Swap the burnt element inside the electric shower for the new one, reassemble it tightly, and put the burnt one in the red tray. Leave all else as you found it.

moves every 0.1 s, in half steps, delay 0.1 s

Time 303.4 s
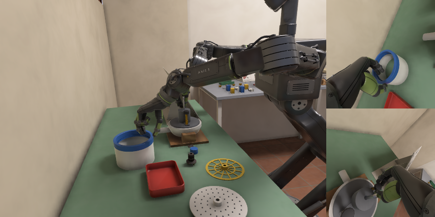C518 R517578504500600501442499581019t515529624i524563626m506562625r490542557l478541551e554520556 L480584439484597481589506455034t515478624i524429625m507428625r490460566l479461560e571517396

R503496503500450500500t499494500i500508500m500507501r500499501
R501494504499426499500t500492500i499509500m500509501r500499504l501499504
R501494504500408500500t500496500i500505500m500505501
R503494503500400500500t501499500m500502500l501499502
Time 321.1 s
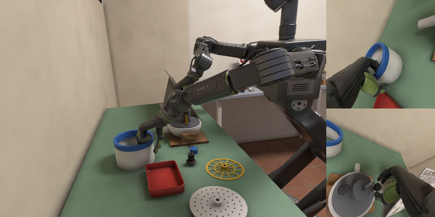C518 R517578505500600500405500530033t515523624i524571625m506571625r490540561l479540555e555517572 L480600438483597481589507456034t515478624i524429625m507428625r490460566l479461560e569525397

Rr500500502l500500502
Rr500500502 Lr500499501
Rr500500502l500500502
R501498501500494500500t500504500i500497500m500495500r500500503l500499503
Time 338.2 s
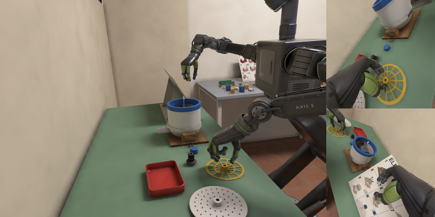C518 R535557554500600500425500434032t515523624i524570626m506571625r490541566l479539559e598522631 L546607420500600500588500452034t515478624i524429625m506429625r490460566l479460559e628536371

L501516501
L501510501
hold
hold
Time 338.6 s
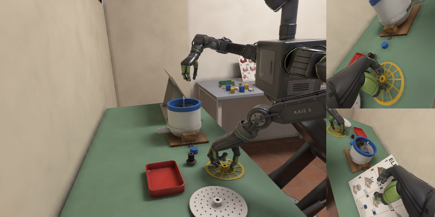C518 R535557554500600500425500434032t515523624i524570626m506571625r490541566l479539559e598522631 L546611420500600500588500452034t515478624i524429625m506429625r490460566l479460559e627536371

hold
Lt500496500i500504500m500505500
hold
Lt500496500i500504500m500505500
Lt500497500i500504500m500505500
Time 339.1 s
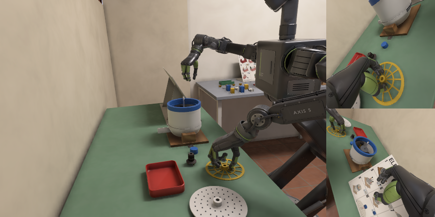C518 R535557554500600500425500434032t515523624i524570626m506571625r490541566l479539559e598522631 L546611420500600500588500452026t515475624i524433625m506434625r490460566l479460559e627536371

Lt500497500i500504500m500505500
Lt500497500i500504500m500505500
Lt500497500i500504500m500505500
Lt500497500i500504500m500505500
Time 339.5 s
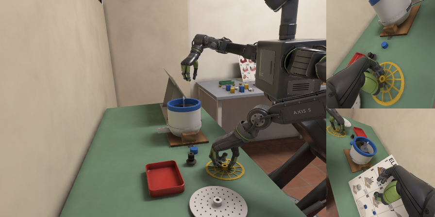C518 R535557554500600500425500434032t515523624i524570626m506571625r490541566l479539559e598522631 L546611420500600500588500452018t515472624i524438625m506439625r490460566l479460559e627536371

Lt500501500i500504500m500500499
Li500505500m500499499
Li500505500
Li500505500
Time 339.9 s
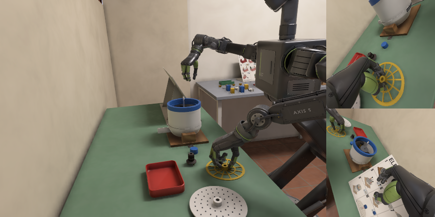C518 R535557554500600500425500434032t515523624i524570626m506571625r490541566l479539559e598522631 L546610420500600500588500452017t515473624i524443626m506439625r490460566l479460559e627536371

Lt500496499i499501499m500501500
Lt501490498i499502498m500503499r500500498l500500498
Lt501488498i499503499m500504499r500500497
Lt501491498i499504499l500500497
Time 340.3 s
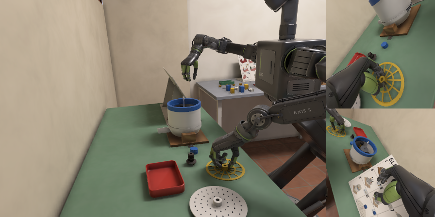C518 R535557554500600500425500434032t515523624i524570626m506571625r490541566l479539559e598522631 L546611420500600500588500452014t515470624i524442625m506440625r490460564l479460558e627536371

L501480501t501490498i499507498m499505498r500500497
L501448501t501488497i499508497m499506497r500500497l501499498
L500418506t502487496m499507497l501499498
L497402517t502486496i498508497m500507497r500500497l500499498
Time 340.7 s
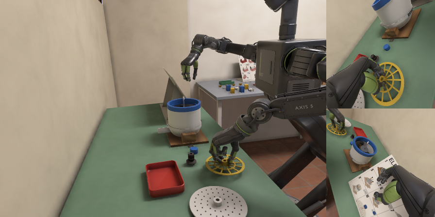C518 R535557554500600500425500434032t515523624i524570626m506571625r490541566l479539559e598522631 L545601421500600500588500452013t515470624i524444625m506440624r490460561l479460555e630536371

L492398529t502485495i498508497m500507497l500500498
L487402545t502483495i498510497m500508497r500499497l500500498
L481410559t502481494i498511496m500509496l500499498
L476420568t502483495i498510496m500508497l500499498
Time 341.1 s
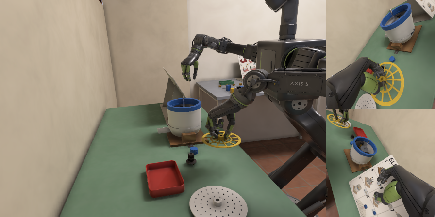C518 R535557554500600500425500434032t515523624i524570626m506571625r490541566l479539559e598522631 L542580429500600500588500452012t515470624i524444625m506440625r490459558l479459553e623533371

L473430577t501486496i498507497m500507497r499499499
L472440584r499499499
L470446591
L468454595r500499499
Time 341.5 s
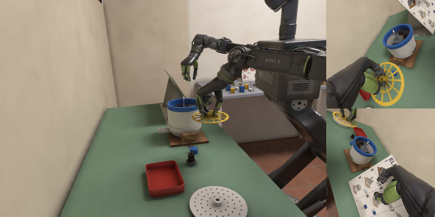C518 R535557554500600500425500434032t515523624i524570626m506571625r490541566l479539559e598522631 L535566447500600500588500452013t515470624i524444625m507440625r490458557l478458551e603524375

L467462596e403450549
L467466596e409446560
L467466594
L471468590t502484495i498508497r500499500
